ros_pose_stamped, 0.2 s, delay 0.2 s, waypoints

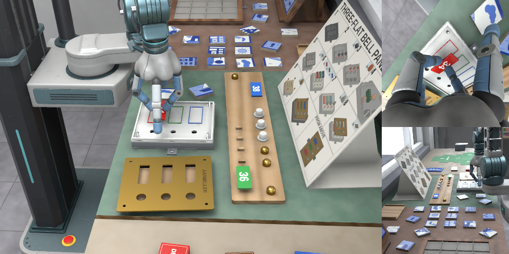R 293 -224 63, 1 0 -100, 100 4 1, 16, tips 0 -23 156, 109 0 150, 0 12 158, -98 0 156. Base. Camera 457 -1209 725, -7 80 -59, 100 7 -3
pose: {position: {x: 0.2933, y: -0.2237, z: 0.0635}, orientation: {x: 0.694, y: 0.720, z: 0.004, w: 0.002}}
gripper: {position: 0.0158}
thumb: {thumb_x: 0.0000, thumb_y: -0.0233, thumb_z: 0.1562}
index: {index_x: 0.1089, index_y: 0.0000, index_z: 0.1503}
middle: {middle_x: 0.0000, middle_y: 0.0115, middle_z: 0.1576}
ring: {ring_x: -0.0979, ring_y: 0.0000, ring_z: 0.1557}
base: {forward: 0.0000, left: 0.0000, turn_left: 0.000}

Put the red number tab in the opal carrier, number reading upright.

pose: {position: {x: 0.2764, y: -0.2134, z: 0.0551}, orientation: {x: 0.704, y: 0.711, z: 0.001, w: -0.001}}
gripper: {position: 0.0013}
thumb: {thumb_x: 0.0000, thumb_y: -0.0179, thumb_z: 0.1541}
index: {index_x: 0.1088, index_y: 0.0000, index_z: 0.1504}
middle: {middle_x: 0.0000, middle_y: -0.0019, middle_z: 0.1503}
ring: {ring_x: -0.0975, ring_y: 0.0000, ring_z: 0.1559}
base: {forward: 0.0001, left: 0.0000, turn_left: -0.001}
